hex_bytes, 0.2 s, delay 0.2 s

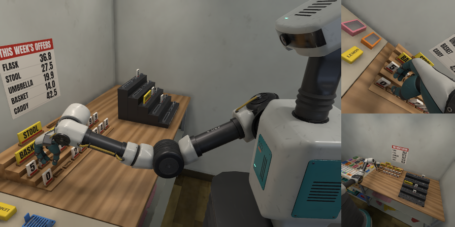R -378 521 606, -6 100 3, -97 -6 24, 19, tips 15 29 125, 24 64 125, 6 64 125, -10 40 66, -21 39 59. Base. Camera 619, 4 44 89, 100 -9 0

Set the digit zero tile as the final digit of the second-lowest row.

8147FC829800800800CC2800800800800800800800800800800800800800800800800800800
